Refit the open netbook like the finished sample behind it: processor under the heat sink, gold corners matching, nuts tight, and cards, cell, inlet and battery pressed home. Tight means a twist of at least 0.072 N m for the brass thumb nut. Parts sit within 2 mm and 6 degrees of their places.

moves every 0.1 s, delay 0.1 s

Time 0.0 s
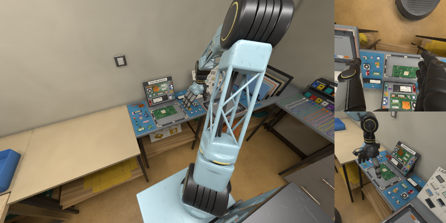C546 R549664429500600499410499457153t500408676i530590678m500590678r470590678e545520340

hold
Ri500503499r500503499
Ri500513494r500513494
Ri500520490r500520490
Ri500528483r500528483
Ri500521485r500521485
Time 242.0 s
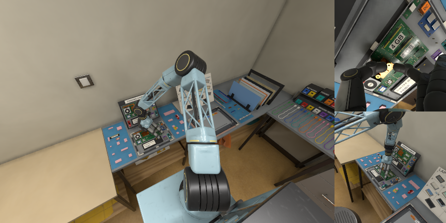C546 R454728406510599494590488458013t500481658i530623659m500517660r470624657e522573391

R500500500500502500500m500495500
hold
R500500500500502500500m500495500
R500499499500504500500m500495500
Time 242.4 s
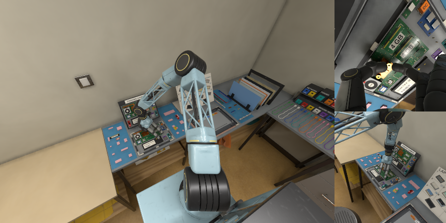C546 R454728406510599494589488456009t500481658i530622660m500513660r470624657e522573391

R500499499500506500500m500495500
R499500500500517500500t500502499m500498498r500500501
R499500500500536500500t500505497i500499500m500494495r500497503
R499500500500549500500t500507496i500496504m500490493r500493506
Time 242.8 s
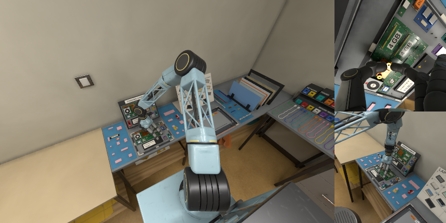C546 R454728406510599493582488444007t500481658i530622660m500510661r470625657e521572391

R500500500499553500500t500507496i500493506m500489493r500493506
R500499500499554500500i500493505m500488493r500492506
R500499500498555500500t500508496i500493505r500492506
R500499501497557500500t500508497i500493504r500492506
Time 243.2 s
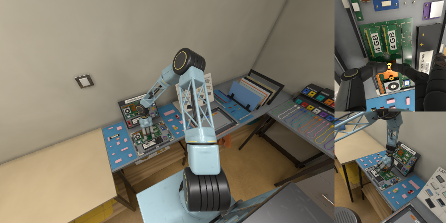C546 R454728406502599487519487403006t500482658i530614666m500511660r470617663e519568389

R501499501497557501500i500493504r500492505
R501500500498556501500i500493504r500492505
R501500500499555500500i500492505m500487492r500492505
R500500499499555500500i500492504r500492505
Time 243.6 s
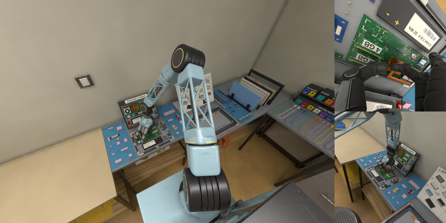C546 R453728406490599487438483423006t500483658i530606671m500511661r470607670e516562385

R500500499500557500500r500492504
R501500499500555500500
R501500500500535500500i500497501
R501500500500513500500t500506496i500497501r500497501
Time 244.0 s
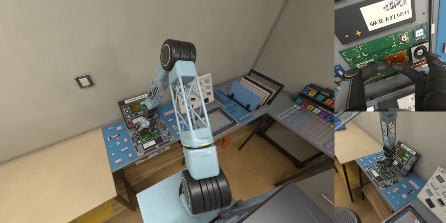C546 R453728407483599499402483496006t500483658i530598675m500511661r470598675e504554378

hold
hold
R501500500500498499500t500505497m500489493
R501500500500496499500t500502499m500496498
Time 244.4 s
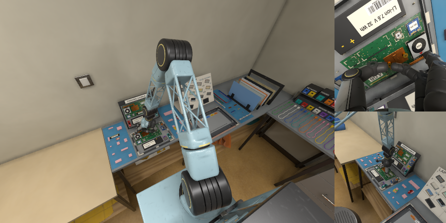C546 R453728407483599501402483508006t500483658i530595676m500511661r470595676e501553376

R501500500500493500500t500499500m500501500r500501500
R501500500500488500500
R501500500500470500500t500498500m500501500
R500501499499451500500m500501500
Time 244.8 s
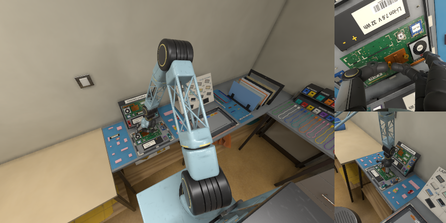C546 R453728407484599499401484498007t500483658i530595676m500513661r470596676e502554377

R501501500499444500500t500496500i500511494m500505499r500510494
R500500501500443500500t500498500i500520489r500517490
R499499501501443500500t500499500i500520488m500503499r500517490
R500500501501443499500t500501500i500517489r500515490
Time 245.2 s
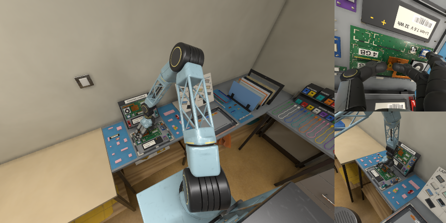C546 R453728406489599488433483428013t500480658i530604671m500516660r470604671e516562385

R501501500502442499500i500511492r500512491
R500500499503442500500i500507494r500509493
R500500499502444500500t500501500i500503497r500506495
R500500500501446500500i500503497
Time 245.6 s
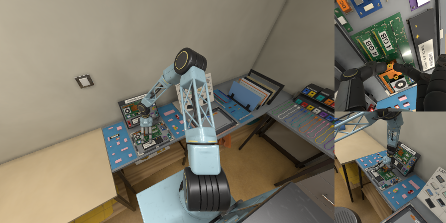C546 R454728406501599486513486402014t500480658i530622659m500517660r470621660e521569389

R499501500501448500500i500503497
R500500499500449500500r500501499e512515508
R500500499500459500500i500503497e515516508
R501500501500480500500i500503497
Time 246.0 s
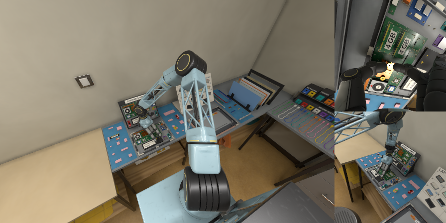C546 R454728406510599492581488442013t500481658i530620661m500517660r470624657e525575393

R500500499i500503497
hold
Ri500503497
R500500500i500507494m500497500
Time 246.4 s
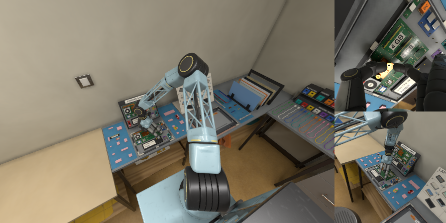C546 R454728406511599494590488457013t500481658i530618663m500517660r470624657e526576393

R500500500500501500500m500495500
R500500500500502500500m500495500
R500499500500502500500m500495500
R500499500500503500500m500495500
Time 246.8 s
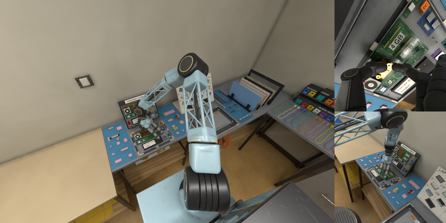C546 R454728406511599494589488456009t500481658i530624658m500513660r470624657e526576393

R500500500500505500500m500495500
R499500500500515500500t500503499m500497498r500499501
R499500500500533500500t500505497i500496503m500493495r500494505
R500500500500546500500t500508496i500492507m500489492r500493506e499494497
